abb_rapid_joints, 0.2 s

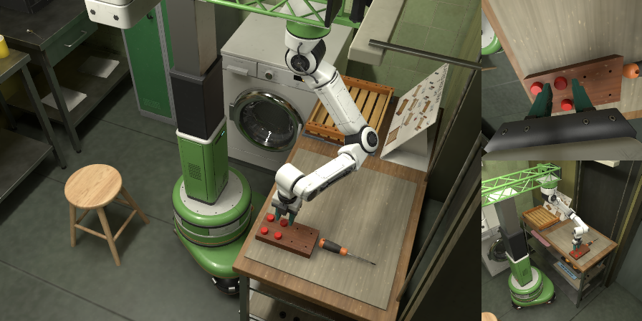R joints -1 43 102 113 -42 -99 -20, 407 -319 931, 0 0 -100, 100 -6 0, 39. Torso joints 605. Base. Camera 673 -1287 2311, -28 62 -73, 91 40 -1
MoveAbsJ [-0.9,42.6,102.0,113.5,-42.3,-99.4,-20.3], vmax, fine, tool0;
g_MoveTo 39.0;
Set_torso [605.3];
Set_base [0.0,0.0,0.0];

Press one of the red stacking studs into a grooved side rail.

MoveAbsJ [-1.1,42.4,102.5,113.2,-41.9,-98.9,-20.3], vmax, fine, tool0;
Set_base [0.0,-0.1,0.0];
